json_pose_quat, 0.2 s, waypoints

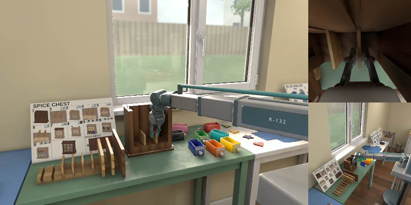R 775 301 889, 31 1 -95, 3 -100 0, 20. Base. Camera -250 652 1318, 92 -31 -23, -32 -95 0
{"arm": {"position": [0.775, 0.301, 0.889], "rotation": [0.002, -0.987, -0.014, -0.158], "gripper": 0.020}, "base": [0.000, 0.000, 0.000]}

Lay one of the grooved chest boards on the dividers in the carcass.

{"arm": {"position": [0.771, 0.301, 0.894], "rotation": [0.001, -0.987, -0.014, -0.157]}}
